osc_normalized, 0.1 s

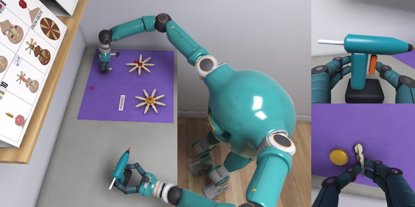R 503 -635 31, 22 -8 -97, 17 98 -4, 4, tips 0 -12 146, 12 10 147, -12 9 147. L 630 28 115, 67 -74 -8, -74 -67 -1, 46, tips 0 33 146, 12 -30 147, -12 -31 146. Base. Camera 633 372 1067, -24 -52 -82, -90 43 -1

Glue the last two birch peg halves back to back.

[0.000, 0.000, 0.000, 0.000, 0.000, 0.000, 0.82, 0.000, -0.011, 0.000, 0.000, 0.000, 0.000, 0.000, 0.010, 0.001, 0.000, 0.000, 0.000, 0.000, 0.000, 0.000, 0.51, 0.000, 0.000, 0.000, 0.000, 0.000, 0.000, 0.000, 0.000, 0.000, 0.000, 0.000, 0.000]
